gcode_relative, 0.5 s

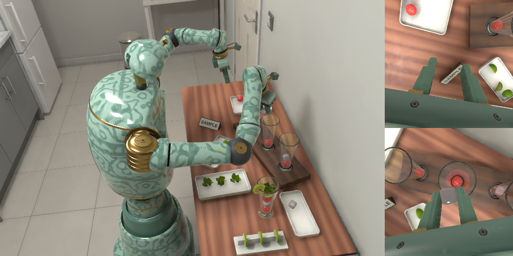R 559 42 245, 30 26 -92, 65 -76 0, 24. L 448 319 242, 18 0 -98, -1 -100 0, 38. Base. Camera 228 -1043 1083, 2 77 -64, 99 -9 -8

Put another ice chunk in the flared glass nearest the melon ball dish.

T1 G91 G1 X-11.4 Y111.8 Z-7.7 A0.7 B-0.5 C3.4 S22.2
